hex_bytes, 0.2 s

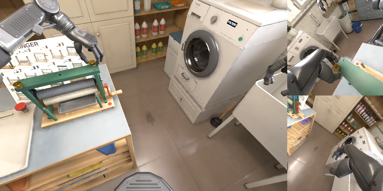R 396 277 264, 0 100 0, -34 0 94, 33, tips 15 23 125, 24 70 126, 6 71 126, -10 40 66, -21 39 60. L -227 344 479, 1 100 0, -99 1 10, 33, tips 16 -22 124, 24 -71 125, 6 -70 125, -10 -41 59, -22 -41 54. Base. Head 0 50. Camera 1438, 0 77 64, 100 0 0

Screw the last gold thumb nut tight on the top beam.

800800800800800800A7A8008008008008008008008008008008008008008008007F68058068017FD791A5E7FE7EE8097F380480080080080080180283880B81282C800800800800800
